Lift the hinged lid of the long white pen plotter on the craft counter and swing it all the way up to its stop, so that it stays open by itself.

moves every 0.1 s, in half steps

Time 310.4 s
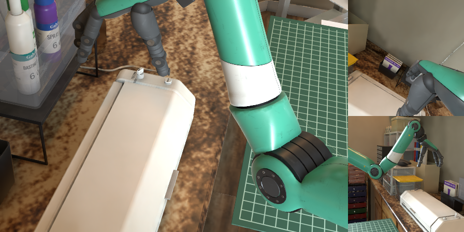C543 R488627422500600500403500524119t521486652i530630654m506630655

hold
R512510497502500504500t500506501i500494501m500494500
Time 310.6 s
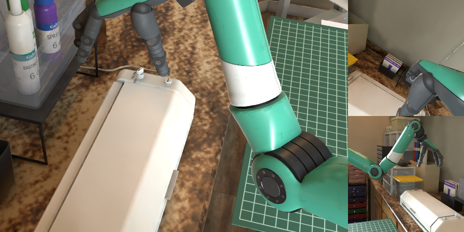C543 R488627422500600500403500524119t521487652i530629654m506630655

R531524493503500512500t500510501i500490501m500489500
R551544492505500523500t500510503i500493502m500495501
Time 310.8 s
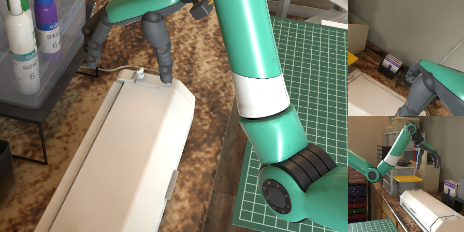C543 R492630421493600502403493524107t521494653i530621655m506622655

R566560489507500531500t500502500i500499500m500499500
R572572486506500533500t500501500i500500499m500500499
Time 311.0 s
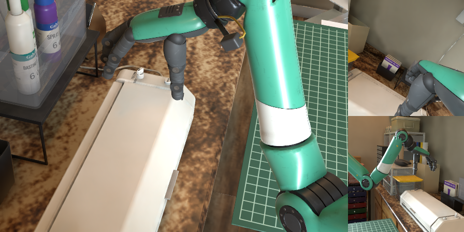C543 R499637420481598505405480523107t521494654i530621655m506623655

R570578486506500533500t500512501i500493501m500495500
R564584487508500533500t500525502i500485502m500491500
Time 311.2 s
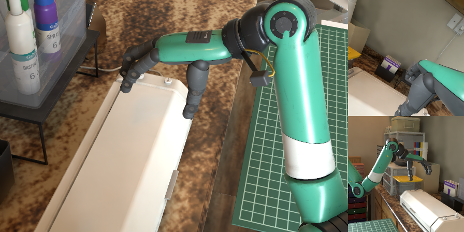C543 R506646419468594508408467523096t522502655i530618656m506620655

R560588489508500535500t500497498i500500499m500498500
R551592490506498535500t500496499i500500499m500498500
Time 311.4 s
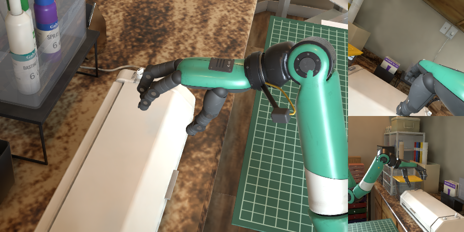C543 R512655418456589511414454521088t521506655i530614656m506617654

R543596491506498533500t500486498i500508498m500503500
R535600494508500533500
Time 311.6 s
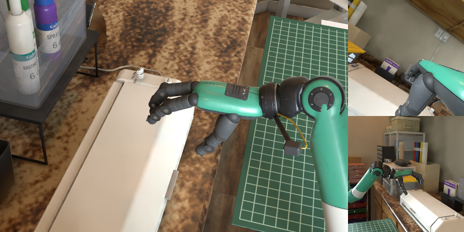C543 R516666417445582514420443519097t521500654i530617655m506618655

R527602497508502535500t500495499
R516600500508500533500
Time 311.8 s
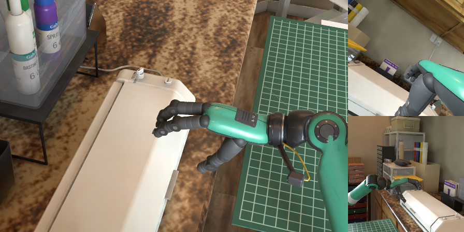C543 R518676416434574516429432518101t521497654i530619654m506619655

R506594501507500529500
R502576502504502521500
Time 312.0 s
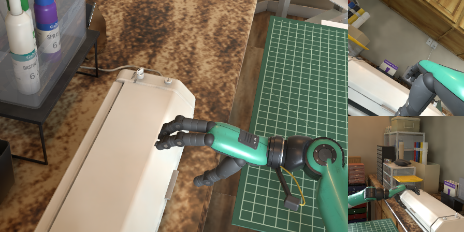C543 R518686417427566518436425516102t521496653i530619654m506619655

R498554502
R496532500
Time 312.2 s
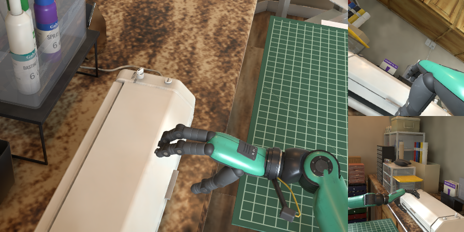C543 R518691417426564518438423516102t521496653i530619654m506619655

R498518500
R500508500500500500500
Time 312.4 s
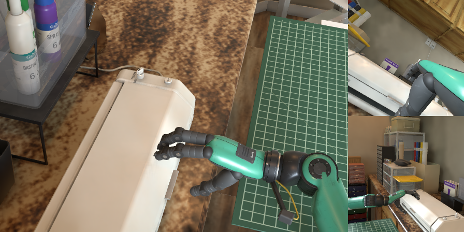C543 R518692417426564518438423516102t521496653i530619654m506619655

hold
hold
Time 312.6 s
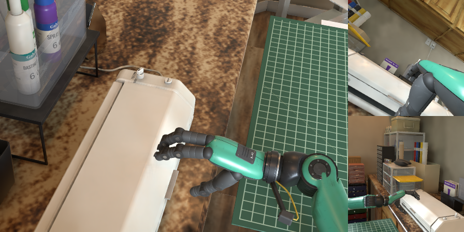C543 R518692417426564519438423516102t521496653i530619654m506619655

R496502502
R475510507
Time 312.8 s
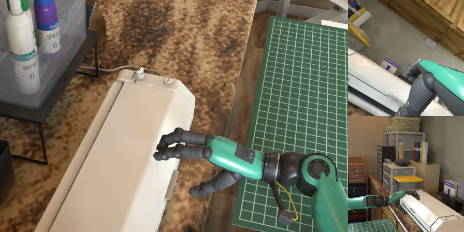C543 R517693417426564519438423516102t521496653i530619654m506619655

R454518513
R454514515
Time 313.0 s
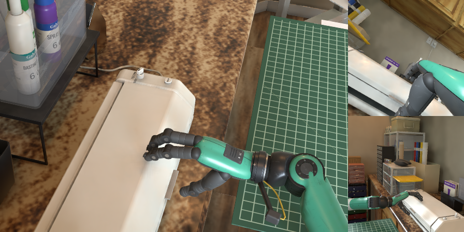C543 R511695419426564518438423516102t521496653i530619654m506619655

R463502510
R479492506
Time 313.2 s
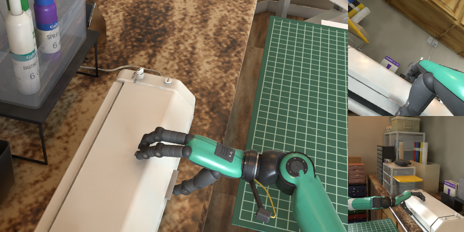C543 R508695420426564518438423516102t521496653i530619654m506619655

R492484503
R500474500
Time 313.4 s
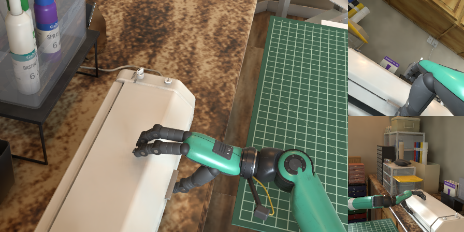C543 R507693420426564518438423516103t521495653i530619654m506619655

R502466498t500501500
R502448500498498496500
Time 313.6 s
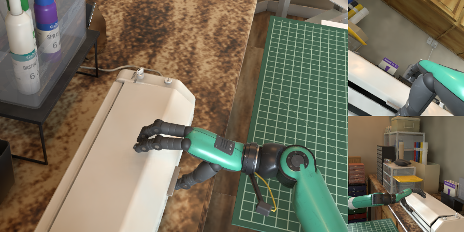C543 R508689420426565518437424516105t521493653i530619654m506619655

R500430500497498490500t500504501
R492416503497500488500t501506501
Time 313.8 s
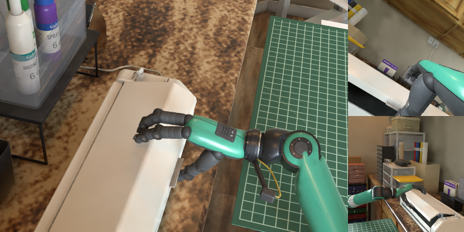C543 R508681420429568517434427516106t521492652i530619654m506619655

R481412504497500488500t500507501
R473408507497500488500t500508501
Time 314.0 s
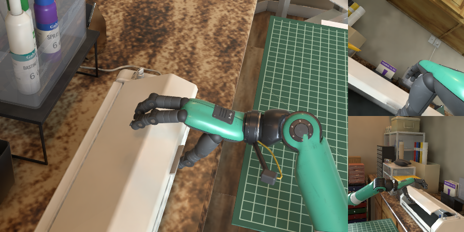C543 R506671420433572516430431517106t521493652i530619654m506619655

R467408508497500488500t500509502
R459412509497500488500t500508502
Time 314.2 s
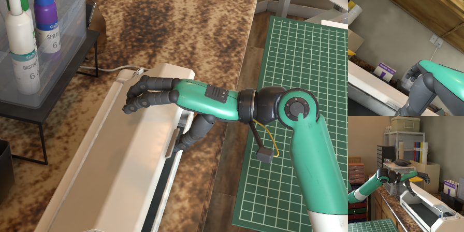C543 R502661421436576516427434518102t522496653i530619654m506619655

R450414512497500488500t500507501
R440422513497500488500
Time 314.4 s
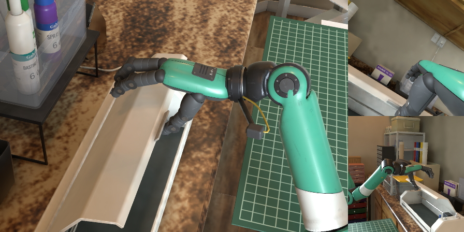C543 R496652423440579515423439519099t522499654i530619654m506619655

R434430517497500488500
R432440516497500488500t500502500
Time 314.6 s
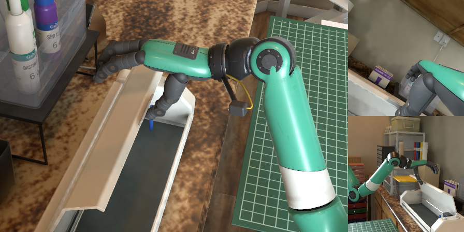C543 R489645425444582513420443520098t521500654i530619654m506619655

R432450516497500488500t500501500
R438462515499500490500t500500501
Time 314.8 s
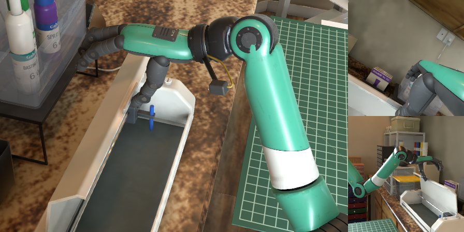C543 R482641426449585512417447520099t521500653i530619654m506619655

R446472512499500494500t500499500
R461484510498500496500
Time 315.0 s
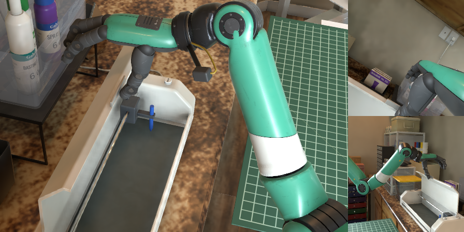C543 R476638427451586511416450520100t521498654i530619654m506619655

R473490507
R485494504502502500500t500500501
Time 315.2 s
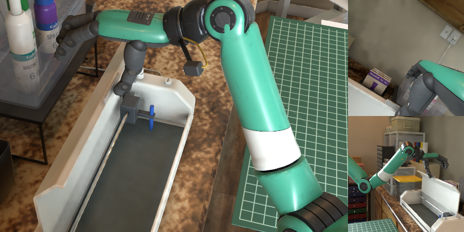C543 R474637428451587511416450520101t521498653i530619654m506619655

R492496501t500500501
hold
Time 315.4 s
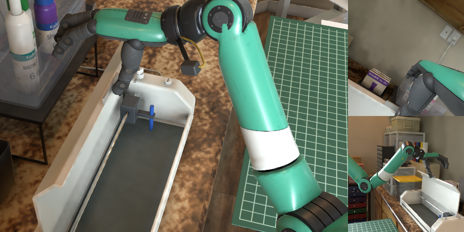C543 R473637428452587512416450521103t521496654i530619654m506619655

R498502500500500500500t500501500
Rt500502499
hold
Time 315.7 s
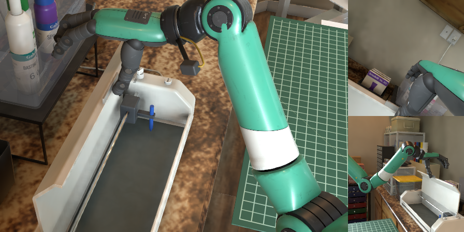C543 R473637428452587512416450521103t521496654i530619654m506619655

R502500498t500498500i500504500m500504500
R521496494t501493500i500507501m500510500
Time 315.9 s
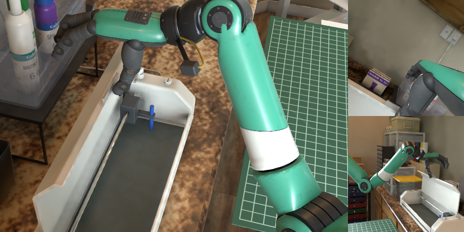C543 R473637428452587512416450521104t521496653i530620654m506620655

R543492491t501490499i500507500m500510500
R568486486i500504500
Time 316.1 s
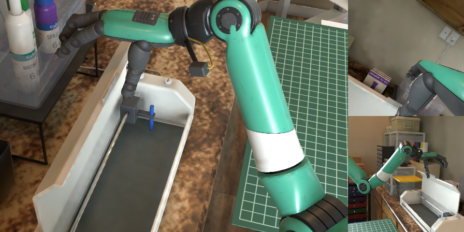C543 R478636427452587512416450521117t522489653i530626654m506628655

R585480479t500497499i500504499
R593476476
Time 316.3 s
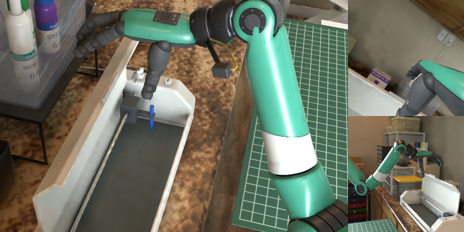C543 R487634425451586513416450521119t522486652i530628654m506630655

R593472476
R593468478
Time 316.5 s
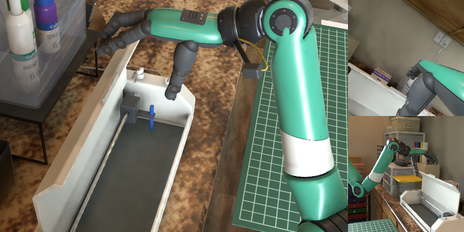C543 R498631422451586513416449521119t522486652i530630654m506630655

R589466480
R572472484
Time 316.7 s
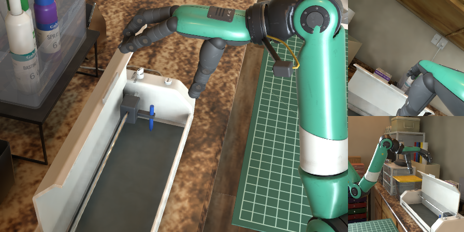C543 R508627420451586513416449521119t522486652i530630654m506630655

R550480488
R525488493
